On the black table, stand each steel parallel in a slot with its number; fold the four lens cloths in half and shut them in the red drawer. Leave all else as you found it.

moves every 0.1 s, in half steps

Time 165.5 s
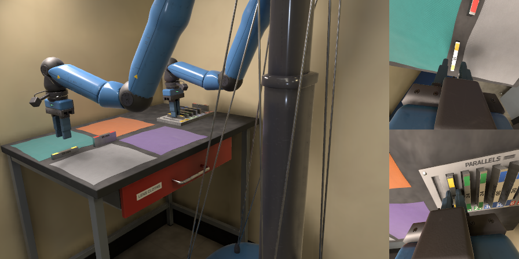C517 R476599623505600496563500578011e536550577 L386587519500600500580500440030e458547488

hold
hold
R500500500500500500510
R500500500500500500507
hold
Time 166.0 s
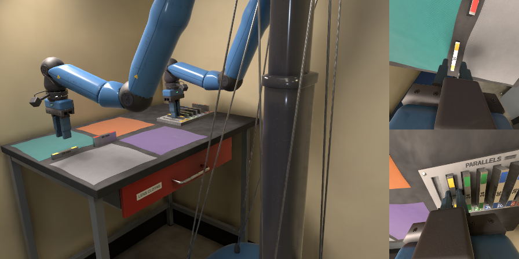C517 R476599623505600496563500578021e536550577 L386587519500600500580500440030e458547488

hold
hold
hold
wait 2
R500486498
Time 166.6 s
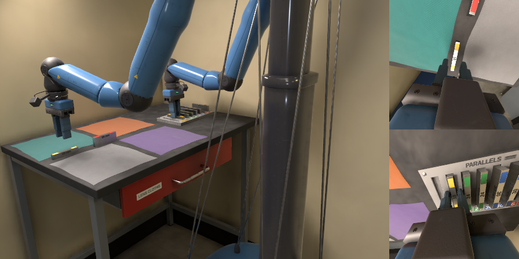C517 R476599623505600496562500578018e536550577 L386587519500600500580500440030e458547488

R500472498500500500508 L500500500500500500494
R495466495500498500500
R488470487500492500500
R477482473500484502500 L500502498
